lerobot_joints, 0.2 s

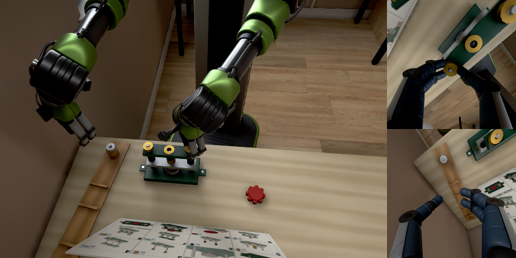R joints -8 23 67 -38 -104 -72, 581 -220 986, 0 0 -100, 26 97 0, 33, tips 0 -25 145, 12 24 147, -12 25 147. L joints -16 15 62 35 -94 63, 480 39 894, 2 0 -100, -65 -76 -1, 18, tips 0 18 145, 12 -18 146, -12 -16 146. Torso joints 842. Base. Camera 869 190 1542, -56 -20 -80, -31 95 -2
{"right_j1.pos": -7.6, "right_j2.pos": 22.6, "right_j3.pos": 66.9, "right_j4.pos": -37.7, "right_j5.pos": -103.8, "right_j6.pos": -71.9, "right_grip.pos": 26, "right_thumb_x.pos": 0.0, "right_thumb_y.pos": -25.3, "right_thumb_z.pos": 145.5, "right_index_x.pos": 11.5, "right_index_y.pos": 24.4, "right_index_z.pos": 146.8, "right_middle_x.pos": -11.5, "right_middle_y.pos": 24.8, "right_middle_z.pos": 146.7, "left_j1.pos": -16.3, "left_j2.pos": 14.9, "left_j3.pos": 62.5, "left_j4.pos": 35.5, "left_j5.pos": -94.4, "left_j6.pos": 62.7, "left_grip.pos": 15, "left_thumb_x.pos": 0.0, "left_thumb_y.pos": 18.3, "left_thumb_z.pos": 144.8, "left_index_x.pos": 11.5, "left_index_y.pos": -18.2, "left_index_z.pos": 146.4, "left_middle_x.pos": -11.5, "left_middle_y.pos": -16.2, "left_middle_z.pos": 146.2, "t1.pos": 841.7, "forward.pos": 0.0, "left.pos": 0.0, "turn_left.pos": 0.0}

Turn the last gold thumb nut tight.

{"right_j1.pos": -7.6, "right_j2.pos": 22.6, "right_j3.pos": 67.0, "right_j4.pos": -37.7, "right_j5.pos": -103.9, "right_j6.pos": -72.0, "right_grip.pos": 26, "right_thumb_x.pos": 0.0, "right_thumb_y.pos": -25.1, "right_thumb_z.pos": 145.5, "right_index_x.pos": 11.5, "right_index_y.pos": 24.7, "right_index_z.pos": 146.5, "right_middle_x.pos": -11.5, "right_middle_y.pos": 24.8, "right_middle_z.pos": 146.3, "left_j1.pos": -19.4, "left_j2.pos": 21.5, "left_j3.pos": 52.7, "left_j4.pos": 21.6, "left_j5.pos": -107.5, "left_j6.pos": 33.4, "left_grip.pos": 3, "left_thumb_x.pos": 0.0, "left_thumb_y.pos": 6.3, "left_thumb_z.pos": 140.8, "left_index_x.pos": 11.5, "left_index_y.pos": -8.9, "left_index_z.pos": 142.9, "left_middle_x.pos": -11.5, "left_middle_y.pos": -8.2, "left_middle_z.pos": 143.8, "t1.pos": 841.7, "forward.pos": 0.1, "left.pos": 0.0, "turn_left.pos": 0.0}
